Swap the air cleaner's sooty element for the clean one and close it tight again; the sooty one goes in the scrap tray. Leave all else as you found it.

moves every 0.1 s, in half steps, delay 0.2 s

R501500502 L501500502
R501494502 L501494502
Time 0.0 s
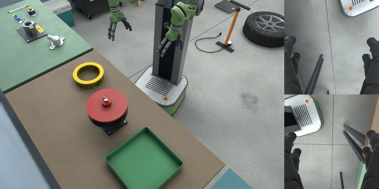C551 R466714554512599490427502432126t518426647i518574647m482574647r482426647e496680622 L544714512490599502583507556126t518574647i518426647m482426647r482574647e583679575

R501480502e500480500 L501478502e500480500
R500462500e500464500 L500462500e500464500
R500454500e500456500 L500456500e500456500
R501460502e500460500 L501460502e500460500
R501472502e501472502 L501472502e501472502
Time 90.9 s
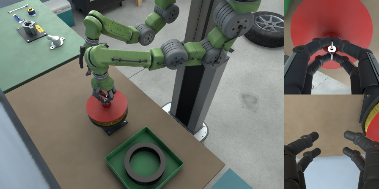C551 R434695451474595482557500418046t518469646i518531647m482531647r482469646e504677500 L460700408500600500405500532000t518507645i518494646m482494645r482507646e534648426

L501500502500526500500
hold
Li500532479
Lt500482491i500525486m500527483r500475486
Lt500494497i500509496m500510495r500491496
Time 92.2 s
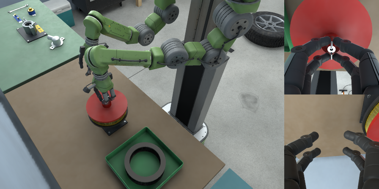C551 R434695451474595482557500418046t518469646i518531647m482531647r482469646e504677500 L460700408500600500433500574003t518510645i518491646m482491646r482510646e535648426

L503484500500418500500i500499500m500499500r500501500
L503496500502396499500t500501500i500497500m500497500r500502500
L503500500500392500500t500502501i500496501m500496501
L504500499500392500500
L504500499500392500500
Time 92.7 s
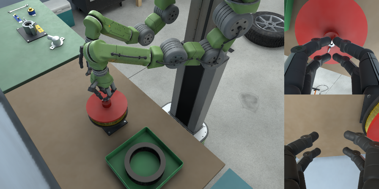C551 R434695452474595482557500418046t518469646i518531647m482531647r482469646e504677500 L460694409500600500406500533003t518510645i518491646m482491645r482510646e534648426

L503498500500392500500
L503500500500392500500
L503500500500392500500e492508496
L503498500500392500500e495500496
L503498500500392500500e496498498
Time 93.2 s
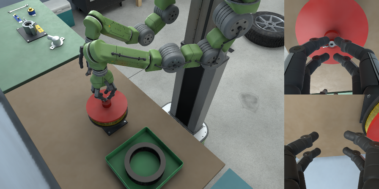C551 R434695451474595482557500418046t518469646i518531647m482531647r482469646e504677500 L460695408500600500420500440007t518511646i518488646m482489646r482511646e532654426

L503498500500392500500e498498497
L503498500500392500500e498498497
L503498500500392500500e498500497
L504500499500392500500e499500498
L504498499501398502500
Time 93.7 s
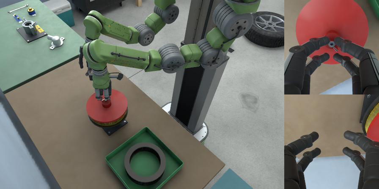C551 R434695451474595482557500418046t518469646i518531647m482531647r482469646e504677500 L460694408500600500506500400007t518511646i518488646m482489646r482511646e532654425

Re499502498 L503500500501434502500e499500498
L503500500
hold
hold
L503518500
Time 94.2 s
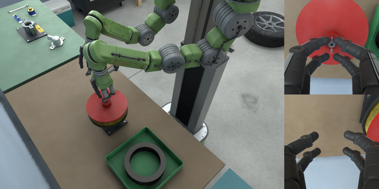C551 R434695451474595482557500418046t518469646i518531647m482531647r482469646e504677500 L460695408500600500568500426007t518511646i518488646m482489646r482511646e532654425

L503536500500508500500
L503530500500546500500
L503510500500588500500
L503500500500608500500
L503500500500614500500r500499500
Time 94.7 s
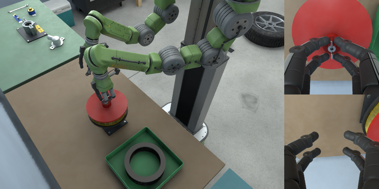C551 R434695451474595482557500418046t518469646i518531647m482531647r482469646e504677500 L460700408500600500557500418007t518511646i518488646m482489646r482512646e533657425

L503498500500614500500
L503498500500614500500
L503498500500614500500
L503498500500614500500r500498500
L503498500501614502500i500502499
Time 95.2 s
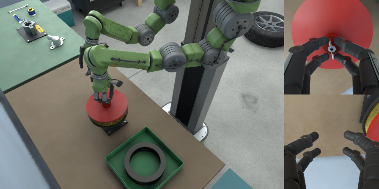C551 R434695451474595482557500418046t518469646i518531647m482531647r482469646e504677500 L460700408501600500461500408009t518512646i518487647m482489646r482513647e533652426

L504498499501614502500r500497500
L504500499500614500500e502496499
L503500500498612501500r500497499
L503498500500614500500e497502500
L503498500500614500500i500502500
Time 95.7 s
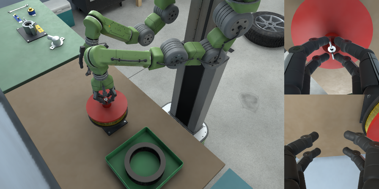C551 R434695451474595482557500418046t518469646i518531647m482531647r482469646e503678500 L460700408500600500401500486008t518512646i518487647m482489646r482513647e534648426

L503498500500614500500e499500498
L504494502500606500500
L504478502500570500500
L503460500501520502500r500497498
L502468499501458502500i500503499
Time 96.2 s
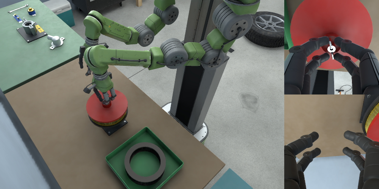C551 R434695451474595482557500418046t518469646i518531647m482531647r482469646e503678500 L460700408500600500435501576008t518512646i518488647m482489646r482512647e534647426

L504488499500412500500i500501499r500500499
L504498499500390500500i500499500r500502501
L503500500500386500500
L503500500500386500500
L503500500500386500500
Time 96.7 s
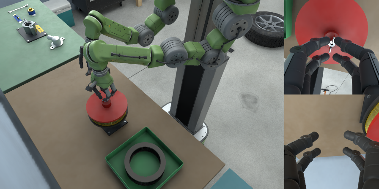C551 R434695451474595482557500418046t518469646i518531647m482531647r482469646e503678500 L460694408500600500411500545006t518512646i518489646m482489646r482510646e534647426

L503498500500386500500
L503498500500386500500
L503498500500388500500
L503500500500388500500e496504498
L503498500500386500500e499496498
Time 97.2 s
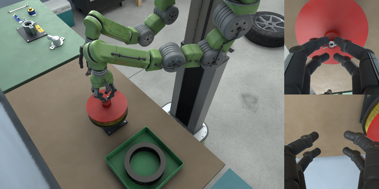C551 R434695451474595482557500418046t518469646i518531647m482531647r482469646e503678500 L460695408500600500416500446007t518512646i518488646m482489646r482512646e532653426

L503498500500386500500e500496500
L504500499500386500500
L503498500500386500500e497504495
L503498500500386500500e498500497
L503498500500394500500e499496498
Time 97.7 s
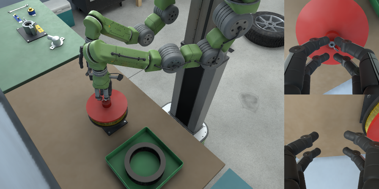C551 R434695451474595482557500418046t518469646i518531647m482531647r482469646e503678500 L460695408500600500503500400007t518512646i518488646m482489646r482512646e532654425

L503500500500432500500
hold
hold
hold
L504520499
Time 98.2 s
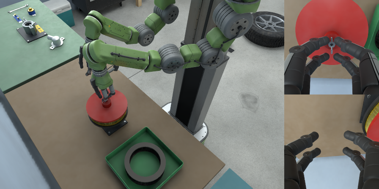C551 R434695451474595482557500418046t518469646i518531647m482531647r482469646e503678500 L460695409501600500567500426007t518512646i518488646m482489646r482512646e532654425

L504538499501508502500
L504530499500546500500
L503508500500586500500
L503498500500608500500
L503500500501614502500
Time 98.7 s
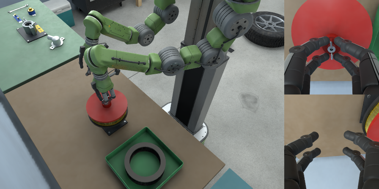C551 R434695451474595482557500418046t518469646i518531647m482531647r482469646e503678500 L460700408501600500557500418008t518512646i518488647m482489646r482512647e532658425

L503500500501614502500
L503498500500614500500
L503498500498614501500i500502499
L503498500500614500500r500498499
L503498500500614500500
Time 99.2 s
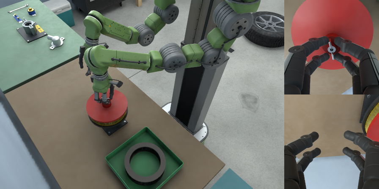C551 R434695451474595482557500418046t518469646i518531647m482531647r482469646e503678500 L460700408500600500461500408009t518512646i518487647m482489646r482513647e533653426

L503498500500614500500r500497499
L503498500501614502500
L503498500501614502500e500496500
L503498500500614500500i500502500e499504498
L503498500500614500500e497502500
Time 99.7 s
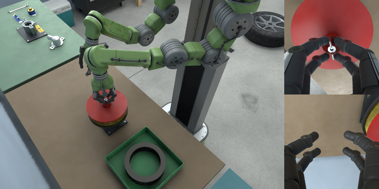C551 R434695451474595482557500418046t518469646i518531647m482531647r482469646e503678500 L460700408500600500401500486008t518512646i518487646m482489646r482513647e534648426

L504498502500614500500i500503500r500497499
Re499498498 L504496502500606500500e500502500
L503478500501568502500
L503462500501518502500i500503499
L502466499498458501500
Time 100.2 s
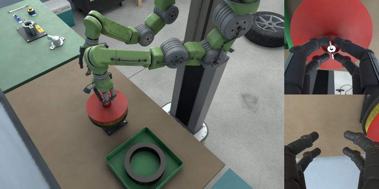C551 R434695451474595482557500418046t518469646i518531647m482531647r482469646e503678500 L460700409501600500436500577008t518512646i518488647m482489646r482512647e534648426

L503486500500412500500i500501499r500500501
L503498500500390500500i500499500r500501501
L504500499500386500500i500498500
L504500499500388500500r500501500
L503500500500386500500
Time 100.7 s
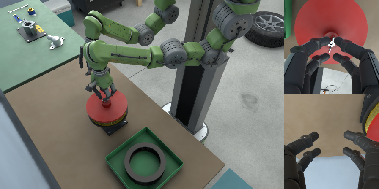C551 R434695452474595482557500418046t518469646i518531647m482531647r482469646e503678500 L460695408500600500411500545006t518512646i518490646m482489646r482511647e534649426

L503500500500386500500
L503498500500386500500
L503498500500386500500e496504498
L503498500500388500500
L504500502500388500500e497500500
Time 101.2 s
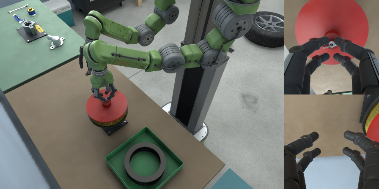C551 R434695451474595482557500418046t518469646i518531647m482531647r482469646e503678500 L460695408500600500416500446007t518512646i518488646m482489646r482512647e532654425

L503500500500386500500e498500497
L503498500500386500500e498498497
L504498499501386502500e498500497
L504498499501386502500e499498496
Re499502498 L503498500500394500500e499494498
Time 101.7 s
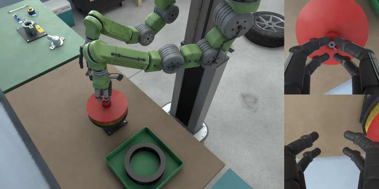C551 R434695451474595482557500418046t518469646i518531647m482531647r482469646e504677500 L460695409500600500502500400007t518512646i518488646m482489646r482512647e532655425

L503498500500432500500
hold
L504500499500496500500
L503498500
L503502500
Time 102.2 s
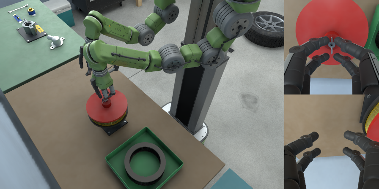C551 R434695451474595482557500418046t518469646i518531647m482531647r482469646e504677500 L460695409500600500567500426007t518512646i518488646m482489646r482512647e532654425

L503518500
L503536500500508500500
L503530500500546500500
L503510500500588500500
L503498500501608502500
L503498500501612502500
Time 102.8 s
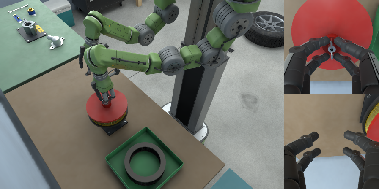C551 R434695451474595482557500418046t518469646i518531647m482531647r482469646e504677500 L460700409501600500557500418008t518512646i518488646m482489646r482512647e532657426

L503498500498614501500
L503498500498614501500r500498499
L503498500500614500500
L503498500500614500500r500497499
L503498500500614500500i500502500
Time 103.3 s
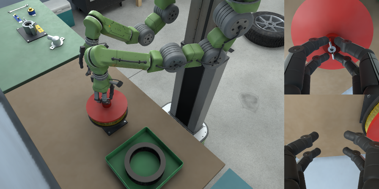C551 R434695451474595482557500418046t518469646i518531647m482531647r482469646e504677500 L460700408500600500461500408008t518512646i518487647m482489646r482514647e534653426

L503498500500612500500
L503498500500614500500r500497499e499492498
L503498500500614500500
L503498500500614500500e499500498
L503498500500614500500i500502499r500496498
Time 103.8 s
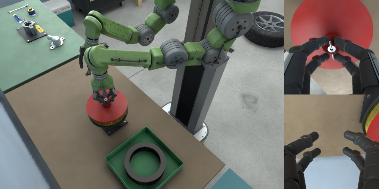C551 R434695451474595482557500418046t518469646i518531647m482531647r482469646e504677500 L460700408500600500401500486008t518512646i518487647m482489646r482513647e534648426

L503500500501614502500r500496499e499500498
L503494500501606502500e499502498
L504478499500568500500
L503460500500520500500
L503468500500460500500i500502499
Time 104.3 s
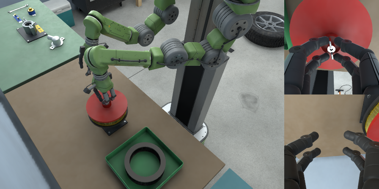C551 R434695451474595482557500418046t518469646i518531647m482531647r482469646e503678500 L460700408500600500435500576008t518512646i518488647m482489646r482511646e534648426

L503488500500412500500i500501500r500501500
L504500499500390500500i500499500
L504500499500386500500
L503500500500386500500
L503498500500386500500r500501500
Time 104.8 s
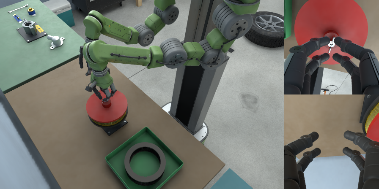C551 R434695452474595482557500418046t518469646i518531647m482531647r482469646e503678500 L460695408500600500411500545006t518512646i518489646m482489646r482511646e534648426

L503498500500388500500
L503498500500386500500
L503498500500386500500e496506501
L503498500500386500500
L503498500500388500500e496502498
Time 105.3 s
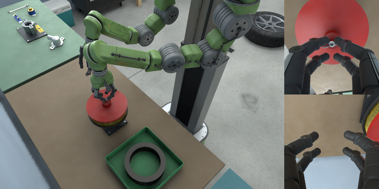C551 R434695451474595482557500418046t518469646i518531647m482531647r482469646e503678500 L460695408500600500416500446008t518512646i518488646m482489646r482512646e532654425

L503500500500386500500e496502498
L503498500500386500500e498498497
L503498500500386500500e499498498
L503498500500386500500e498498497
L504500499500394500500e499500498
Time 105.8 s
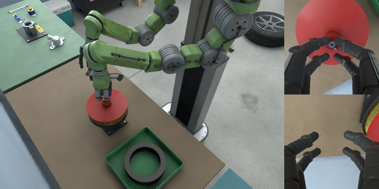C551 R434695451474595482557500418046t518469646i518531647m482531647r482469646e503678500 L460695409500600500503500400008t518512646i518488646m482489646r482512646e532655425

L504498499500432500500
hold
L503498500
hold
L503502500
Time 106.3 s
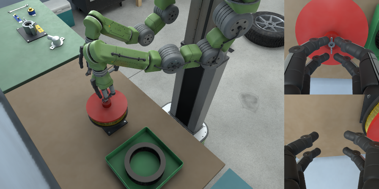C551 R434695451474595482557500418046t518469646i518531647m482531647r482469646e503678500 L460695408500600500568500426008t518512646i518488646m482489646r482512646e532655425

L503520500
L503536500500508500500
L504530499500546500500
L503510500501586502500
L503498500501608502500
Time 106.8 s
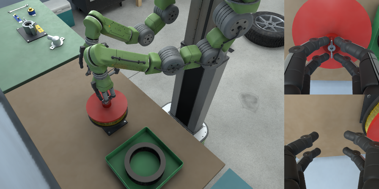C551 R434695451474595482557500418046t518469646i518531647m482531647r482469646e503678500 L460700409501600500563500422008t518512646i518488646m482489646r482512646e532657425

L503498500500614500500i500501500
L503500500498614501500
L503500500498614501500r500498500
L503498500500614500500
L503498500500614500500
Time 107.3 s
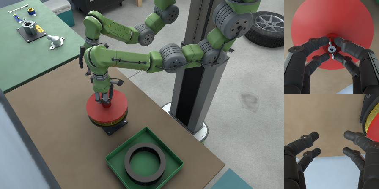C551 R434695451474595482557500418046t518469646i518531647m482531647r482469646e503678500 L460701408500600500471500404009t518512646i518487647m482489646r482513647e533654426

L503498500500612500500i500502500r500497499
L503498500500612500500r500497499
L503498500500614500500
L503498500500614500500r500497499e500492500
L503498500500614500500i500502499r500497499e499502498
